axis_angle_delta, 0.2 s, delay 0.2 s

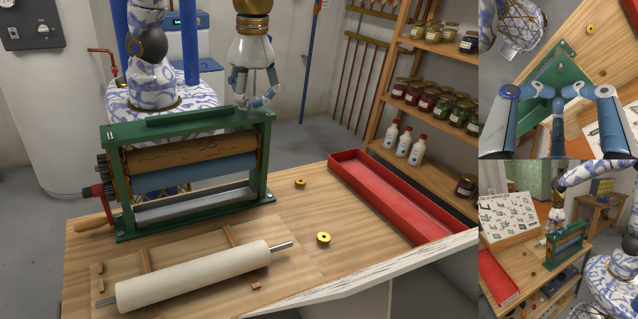R 423 143 247, -1 0 -100, 97 25 0, 10, tips 0 -14 132, 12 7 133, -10 6 132. Base. Camera 987 -124 519, -77 34 -54, 39 92 2

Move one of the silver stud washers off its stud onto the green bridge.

position: 0.1 -0.1 -1.1; rotation: -0.03 -0.81 -0.58 0.6; gripper: 0.0; thumb: 0.0 0.3 -0.2; index: -0.5 -0.4 -0.4; middle: 0.4 -0.2 -0.3
base: 0.0 0.0 0.0
